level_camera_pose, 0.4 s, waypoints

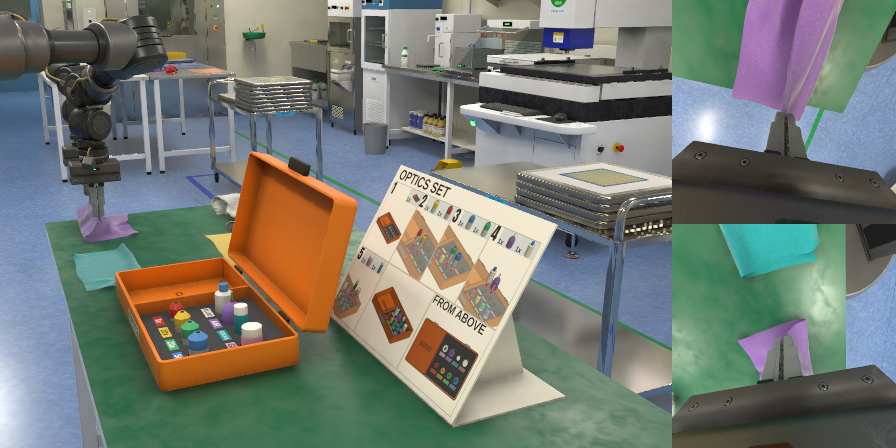R -567 469 1710, 0 100 0, -91 0 -41, 2. L -653 468 1913, 0 100 0, -91 0 -41, 2. Base. Camera 543, 0 28 96, 100 0 0
R358617678500600500409500459002 L337617728500600500409500459002 B500500500

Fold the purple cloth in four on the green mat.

R364622680500600500409500459000 L343622731500600500409500459000
